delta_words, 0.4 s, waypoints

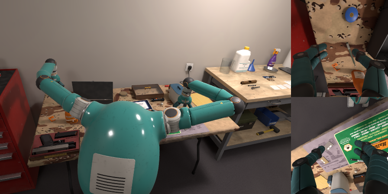R 316 752 993, 0 100 0, -99 0 12, 76, tips 0 -47 146, 12 46 147, -12 46 147. L -635 815 1242, -2 100 0, 98 2 21, 64, tips 0 41 146, 12 -40 146, -12 -40 147. Base. Camera 943, 5 54 84, 100 -9 0

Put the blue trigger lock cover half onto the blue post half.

R right 0 tipaway 0 open 1t500500500i500499501m500500500 L right 0 open 1t500499500i500500500m500500500 B514544448
